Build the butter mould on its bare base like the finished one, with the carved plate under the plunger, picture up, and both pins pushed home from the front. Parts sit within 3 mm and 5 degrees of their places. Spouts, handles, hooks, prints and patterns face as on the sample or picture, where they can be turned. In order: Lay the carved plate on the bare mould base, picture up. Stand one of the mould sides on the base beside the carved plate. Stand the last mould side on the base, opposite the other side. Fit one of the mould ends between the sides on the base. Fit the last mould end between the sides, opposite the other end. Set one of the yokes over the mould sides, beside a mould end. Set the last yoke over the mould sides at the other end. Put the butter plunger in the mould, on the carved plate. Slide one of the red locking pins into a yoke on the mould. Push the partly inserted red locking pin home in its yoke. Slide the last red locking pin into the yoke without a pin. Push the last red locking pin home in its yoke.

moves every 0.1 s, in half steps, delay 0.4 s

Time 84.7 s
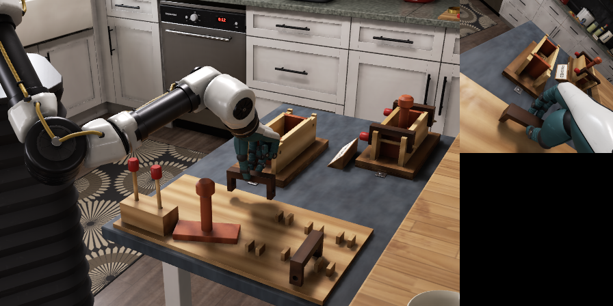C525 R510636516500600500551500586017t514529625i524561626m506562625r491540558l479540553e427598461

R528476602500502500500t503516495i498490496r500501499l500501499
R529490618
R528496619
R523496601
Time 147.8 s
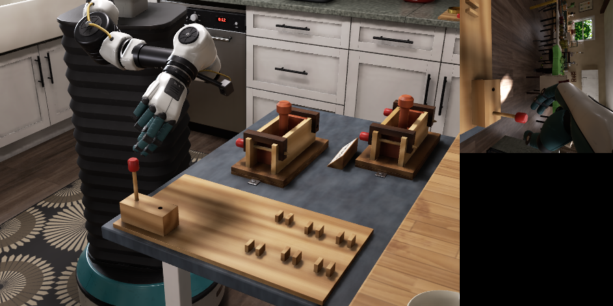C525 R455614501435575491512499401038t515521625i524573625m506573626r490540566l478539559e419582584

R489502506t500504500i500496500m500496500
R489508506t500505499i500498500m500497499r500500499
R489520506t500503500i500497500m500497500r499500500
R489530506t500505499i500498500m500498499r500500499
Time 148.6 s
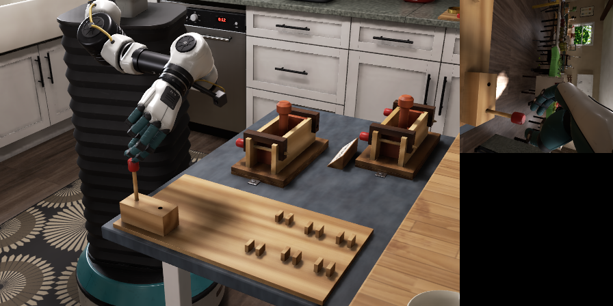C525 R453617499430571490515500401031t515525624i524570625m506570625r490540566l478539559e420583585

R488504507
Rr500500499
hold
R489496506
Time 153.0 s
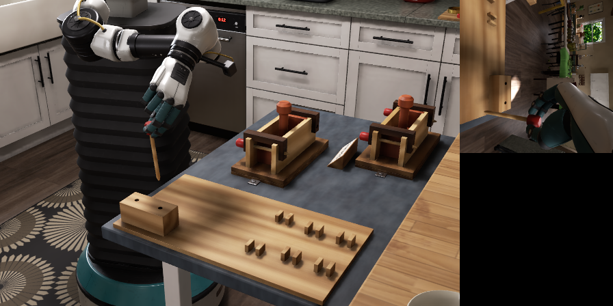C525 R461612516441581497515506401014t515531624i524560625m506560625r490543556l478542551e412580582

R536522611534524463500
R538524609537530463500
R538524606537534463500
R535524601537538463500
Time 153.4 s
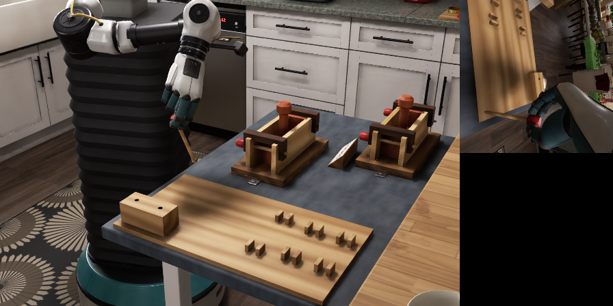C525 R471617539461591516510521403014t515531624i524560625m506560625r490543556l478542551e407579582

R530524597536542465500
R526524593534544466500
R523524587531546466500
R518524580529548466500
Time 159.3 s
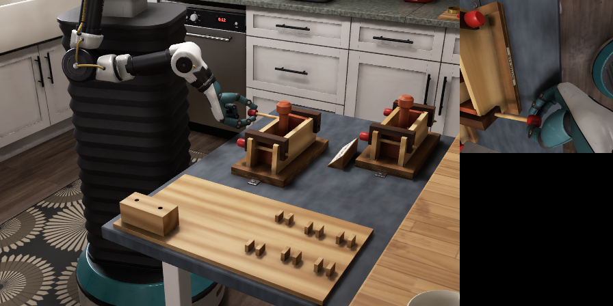C525 R513642607596524513481594472014t514531624i524560625m506560625r490543556l478542551e393615637

R532498481501500501500
R526498486
R517500491
R507500496
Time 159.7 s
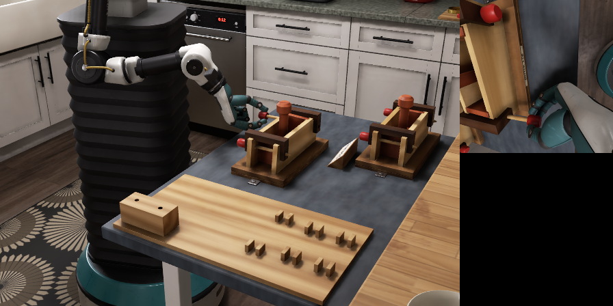C525 R520642603596524514481594472014t514531624i524560625m506560625r490543556l478542551e400616632

R501500499
hold
hold
hold
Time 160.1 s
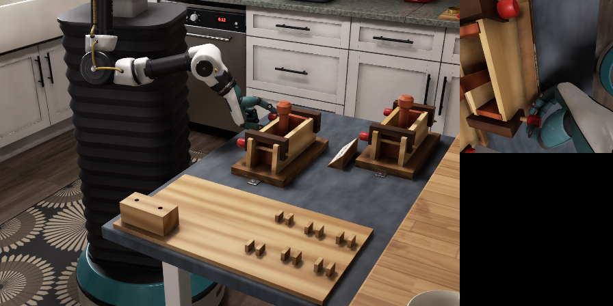C525 R526642600596524515481594473014t515531624i524560625m506560625r490543556l478542551e406616630

Rt501507499i499496499m500497499
R494500503t499500500i500499500m500499500
R493500504t500498500i500502500m500502500
R492500506t500496500i500504500m500504500
R485500510t500495500i500508500m500508500r500499502l500499501
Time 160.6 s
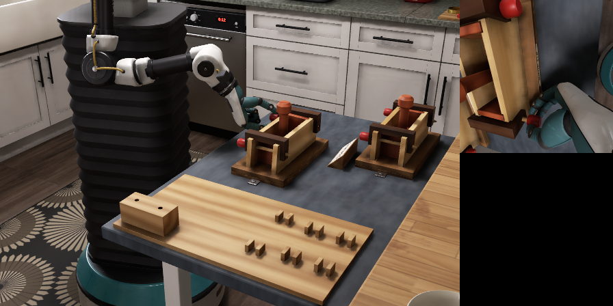C525 R526642599596524515480594473014t515531624i524560625m506560625r490543556l478542551e407616630

R475500515t501495500i500507500m500507500r500497503l500500503
R465500520t501498500r500498506l500499504
R464498521i500501500r500499504
R474494522r500500503l501498505
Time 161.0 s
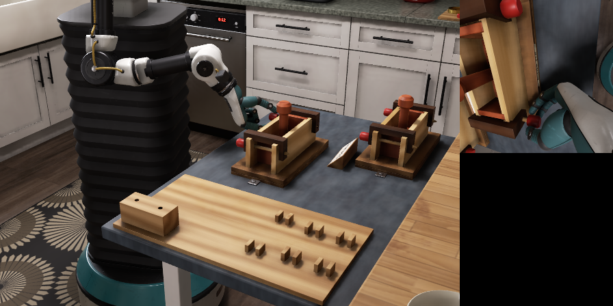C525 R526642600596524515481594473021t514528624i524563625m506563625r490543556l478542551e406616630

R488486519r500500502l501498503
R501480517r500500502l501499503
R509478514r500500502
R513484507r500500502l500500502
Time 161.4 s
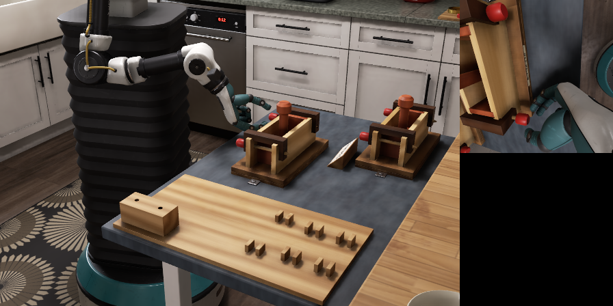C525 R520641603596524515480594472030t515525624i524569625m506569626r490540561l478541555e401616632

R514492500r500500502l500500501
R514498494r500500502
R511498494
R508498494
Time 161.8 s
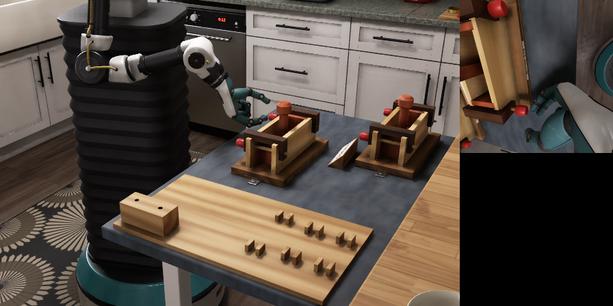C525 R521638606596524515480594472029t515525624i524569625m506569626r490540564l479539559e401616635

hold
R501500499
Ri500501500
hold
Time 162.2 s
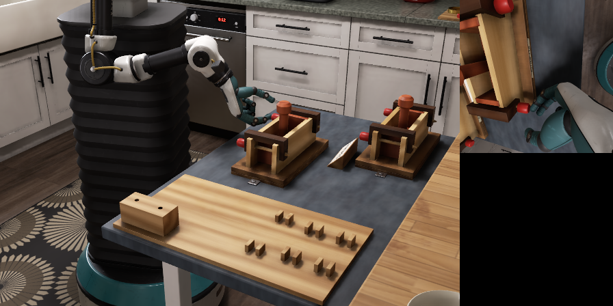C525 R523637605596524515480594473029t515525624i524568625m506569626r490540566l479539560e405617634

hold
R486500509t500498501i500503501m500502500
R475498515t500498501
R467486521t500498500i500502500
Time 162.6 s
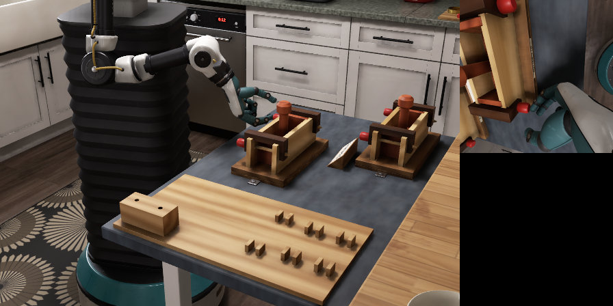C525 R524637604596524515480594473029t515525624i524569625m506569626r490540566l479539560e405617634

R465468522
R458450527i500499500
R453442530
R460452523
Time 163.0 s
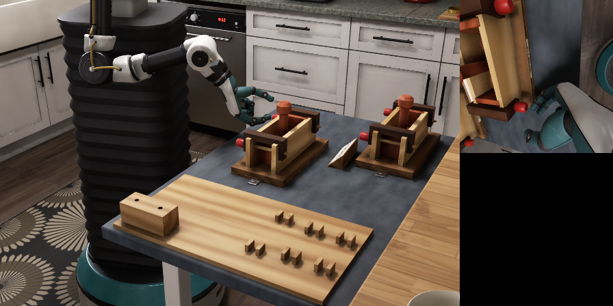C525 R522637606596524515480594472033t515523625i524571626m506571626r490540566l479539560e403617635

R472472515
R488488507
hold
hold
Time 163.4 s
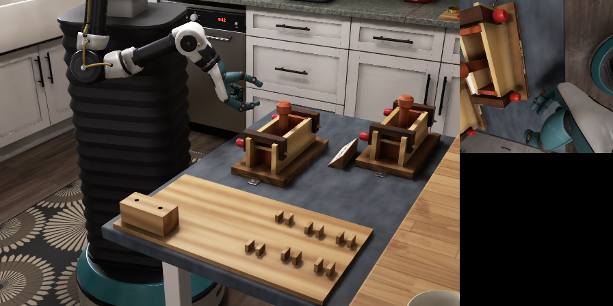C525 R514627611596524514480594473034t515522624i524571626m506571626r490540566l479539560e397616636

hold
hold
hold
hold
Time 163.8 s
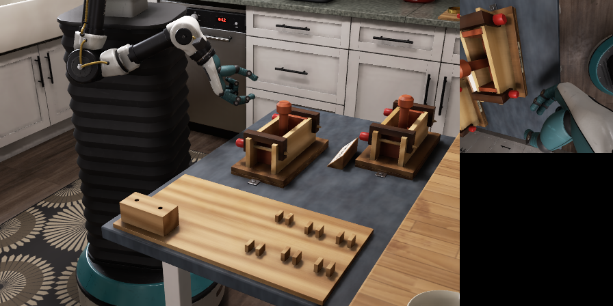C525 R512625612596524515480594472034t515522624i524570626m506571626r490540566l479539560e395616636

hold
hold
hold
hold
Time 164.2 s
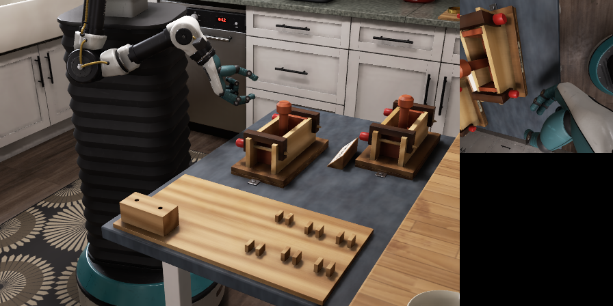C525 R512625612596524515480594473034t515522624i524570626m506571626r490540566l479539560e395616636

hold
hold
hold
hold
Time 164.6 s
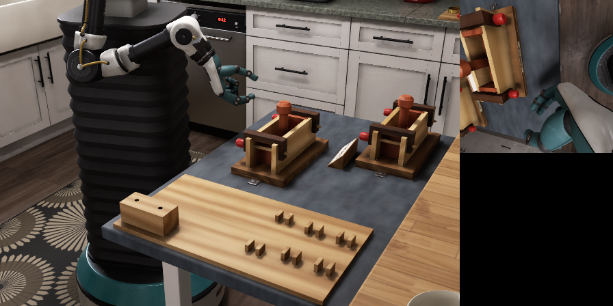C525 R512625612596524515480594473034t515522624i524570626m506571626r490540566l479539560e395616636

done
